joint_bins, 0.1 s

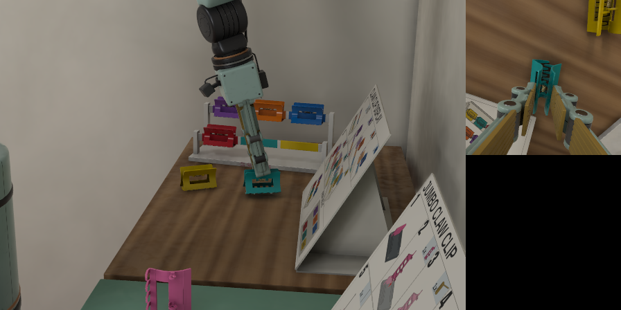R joints 42 44 121 -76 8 108, 537 -517 857, 7 -25 -96, 96 27 0, 25. Torso joints 160. Camera -1140 -656 1386, 95 11 -29, 12 -99 1

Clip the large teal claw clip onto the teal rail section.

124 125 127 130 131 132 35 128
